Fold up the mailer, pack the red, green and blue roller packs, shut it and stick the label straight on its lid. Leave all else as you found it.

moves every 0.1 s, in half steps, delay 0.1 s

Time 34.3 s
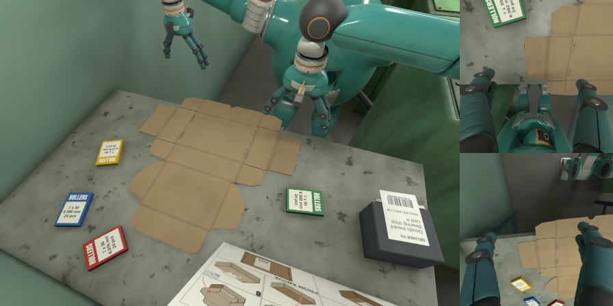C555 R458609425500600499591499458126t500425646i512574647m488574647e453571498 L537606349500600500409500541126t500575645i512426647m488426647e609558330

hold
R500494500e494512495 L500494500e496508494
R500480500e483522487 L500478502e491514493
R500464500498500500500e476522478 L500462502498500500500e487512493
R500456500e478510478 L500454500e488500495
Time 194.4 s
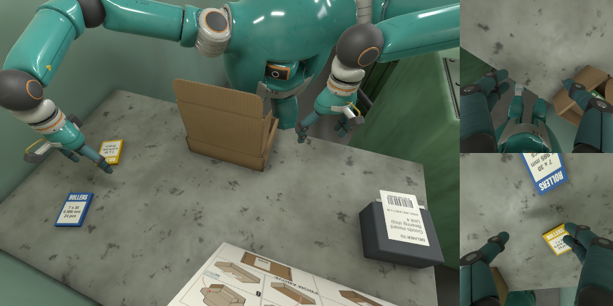C555 R402619326501600501408500539089t500446645i512553647m488552647e409557402 L555616343500600500403500476089t500554645i512447647m488447647e627554363

R431512417498446502500
R444510430498454502500
R468504458498472502500
R489500485
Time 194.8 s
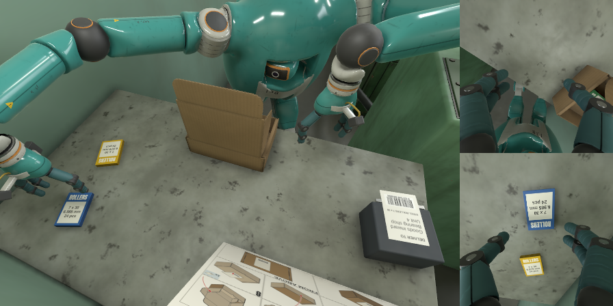C555 R389622310501600501400501503089t500446645i512553647m488552647e413568382 L555616343500600500403500476089t500554645i512447647m488447647e627554363

hold
hold
hold
R500532498500502500500
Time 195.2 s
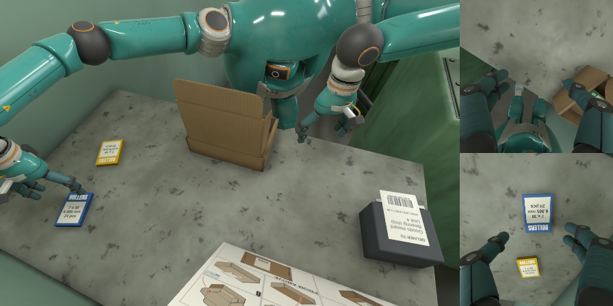C555 R388622310500600500400500502089t500446645i512553647m488552647e414569379 L555616343500600500403500476089t500554645i512447647m488447647e627554363

R500562496t500504500i500496500m500497500
R500568494500502500500t500507500m500496500
R500558496500504500500t500503500i500497500m500497500
R498550498t500505500i500497500m500496500
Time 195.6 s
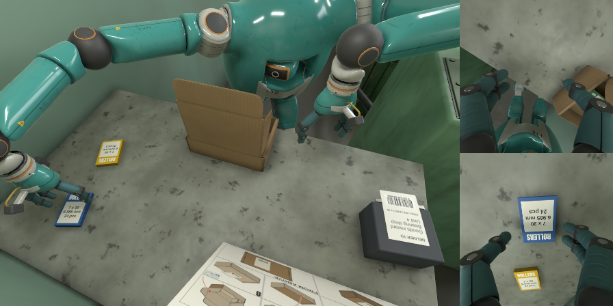C555 R388633309500600500400500503082t500451645i512550647m488550647e414571379 L555616343500600500403500476089t500554645i512447647m488447647e627554363

R500544500t500511500i500492500m500491500
R500526500t500499500i500498500m500498500
Rt500495500i500502500m500503500
Ri500504500
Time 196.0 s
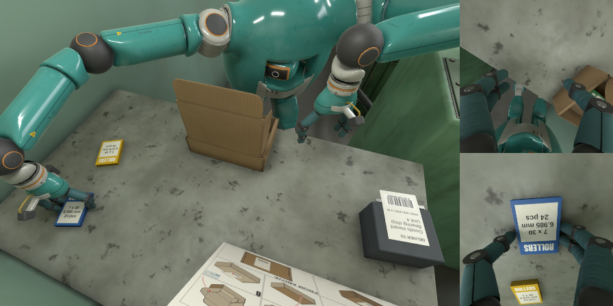C555 R388640309500600500400500504073t500455646i512545646m488545647e414574378 L555616343500600500403500476089t500554645i512447647m488447647e627554363

R500502500i500505500
Rt500504500i500496500m500495500
Rt500513500i500489500m500488500
Rm500488500
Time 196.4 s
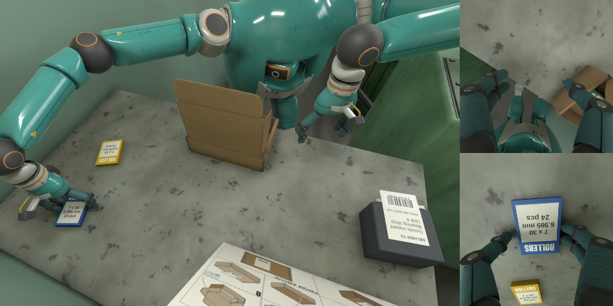C555 R388640309499600500400499504077t500452646i512546646m488547647e414574378 L555616343500600500403500476089t500554645i512447647m488447647e627554363

Rt500502500i500498500m500498500
Rt500510498i500491499m500492499
Rt500523495i500482498m500483498
Rt500529492i500477496m500478496
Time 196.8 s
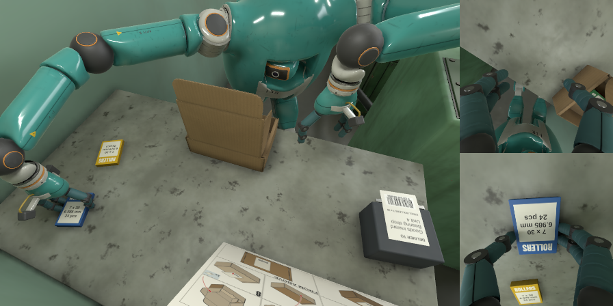C555 R388640309499600500400499504064t500460645i512541646m488541646e414574378 L555616343500600500403500476089t500554645i512447647m488447647e627554363

Rt500527493
Rt500530492i500472495m500473495
Rt500529492i500473495m500474495
Rt500528493i500474496
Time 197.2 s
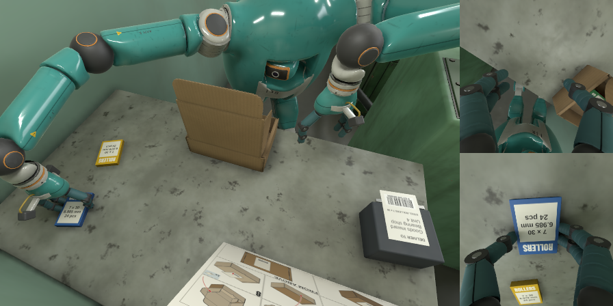C555 R388640309499600500400499504062t500462645i512540646m488540646e414574378 L555616343500600500403500476089t500554645i512447647m488447647e627554363

R502496500t500526494i500475496m500476496
R502470502i500476496m500477496
R502436506t500526494
R505406514500504500500i500477496m500478496
